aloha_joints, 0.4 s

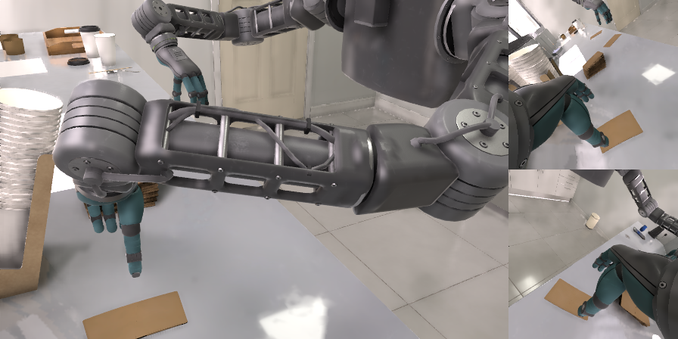R joints 31 68 -27 112 111 -94 -75, 392 -295 131, -1 1 -100, -37 93 2, 86, tips 15 -3 124, 21 97 126, 4 97 125, -12 98 122. L joints 68 37 -55 64 100 -86 -67, 628 222 133, 0 -2 -100, -3 100 -2, 85, tips 15 3 124, 21 -97 126, 4 -97 125, -12 -98 122. Torso joints 389. Base. Camera 663 710 472, -36 -82 -45, -91 40 0
[1.185, 0.638, -0.955, 1.117, 1.737, -1.496, -1.168, 0.89, 0.015, 0.003, 0.124, 0.021, -0.097, 0.126, 0.004, -0.097, 0.125, -0.012, -0.098, 0.122, 0.545, 1.178, -0.480, 1.948, 1.946, -1.639, -1.313, 0.89, 0.015, -0.003, 0.124, 0.021, 0.097, 0.126, 0.004, 0.097, 0.125, -0.012, 0.098, 0.122, 0.389, 0.000, 0.000, 0.000]

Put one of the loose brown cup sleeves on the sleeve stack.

[1.131, 0.632, -0.956, 1.095, 1.722, -1.457, -1.218, 0.89, 0.015, 0.003, 0.124, 0.021, -0.097, 0.126, 0.004, -0.097, 0.125, -0.012, -0.098, 0.122, 0.493, 1.159, -0.507, 1.920, 1.891, -1.593, -1.369, 0.89, 0.015, -0.003, 0.124, 0.021, 0.097, 0.126, 0.004, 0.098, 0.125, -0.012, 0.097, 0.122, 0.389, 0.000, 0.000, 0.000]
